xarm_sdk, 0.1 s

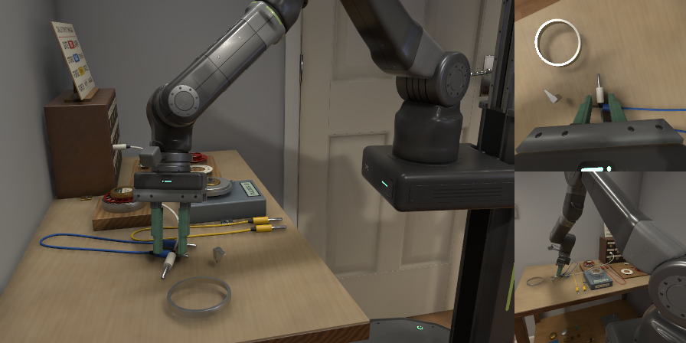R 621 308 31, 4 29 -95, 99 -15 0, 30. Base. Camera 529 975 363, -7 -95 -30, -100 8 -1
arm.set_servo_cartesian([620.9, 307.5, 31.1, -179.7, -17.3, 81.2])
arm.set_gripper_position(229)
base.move(0.0, 0.0, 0.0)

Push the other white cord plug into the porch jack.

arm.set_servo_cartesian([621.3, 311.2, 18.6, -179.8, -17.0, 80.9])
